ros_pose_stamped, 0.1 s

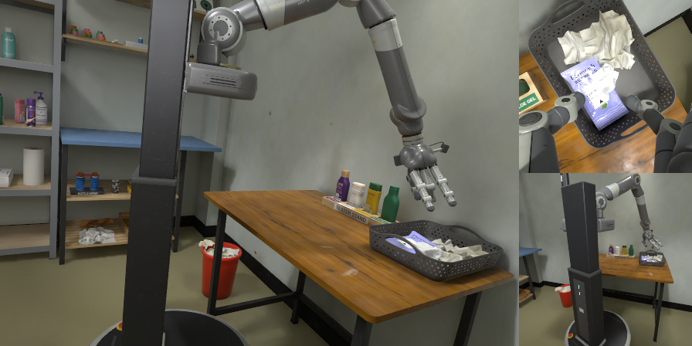R 720 -170 947, 37 -9 -92, -25 -97 0, 60, tips 0 -43 176, 30 125 157, 0 41 178, -30 125 157. Base. Camera -46 -1096 1162, 23 95 -19, 97 -21 13
pose: {position: {x: 0.7198, y: -0.1698, z: 0.9465}, orientation: {x: 0.973, y: -0.123, z: 0.193, w: 0.023}}
gripper: {position: 0.0603}
thumb: {thumb_x: 0.0000, thumb_y: -0.0429, thumb_z: 0.1761}
index: {index_x: 0.0303, index_y: 0.1246, index_z: 0.1571}
middle: {middle_x: 0.0000, middle_y: 0.0407, middle_z: 0.1782}
ring: {ring_x: -0.0303, ring_y: 0.1247, ring_z: 0.1569}
base: {forward: 0.0000, left: 0.0000, turn_left: 0.000}

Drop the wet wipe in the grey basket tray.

pose: {position: {x: 0.6875, y: -0.1624, z: 0.9804}, orientation: {x: 0.974, y: -0.123, z: 0.190, w: 0.022}}
gripper: {position: 0.0607}
thumb: {thumb_x: 0.0000, thumb_y: -0.0432, thumb_z: 0.1763}
index: {index_x: 0.0303, index_y: 0.1249, index_z: 0.1572}
middle: {middle_x: 0.0000, middle_y: 0.0410, middle_z: 0.1778}
